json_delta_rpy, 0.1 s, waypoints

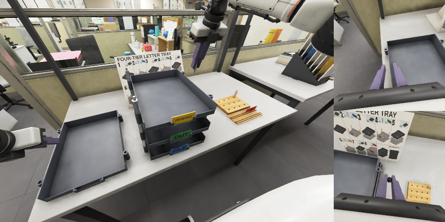R 621 -360 264, 31 1 -95, 3 -100 0, 14. L 542 299 79, 59 2 -81, 3 -100 0, 28. Base. Head -21 41. Camera 149 -30 457, 70 -27 -66, -36 -93 0

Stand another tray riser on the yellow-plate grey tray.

{"right": {"position": {"x": 4.9, "y": 21.9, "z": 13.8}, "rotation": {"roll": 0.0, "pitch": -0.1, "yaw": 0.1}, "grip": 0.00}, "left": {"position": {"x": -0.1, "y": -0.3, "z": 0.0}, "rotation": {"roll": -0.1, "pitch": 0.0, "yaw": 0.0}}, "base": {"forward": 0.3, "left": 0.2, "turn_left": 0.0}, "head": {"pan": -0.1, "tilt": 0.0}}
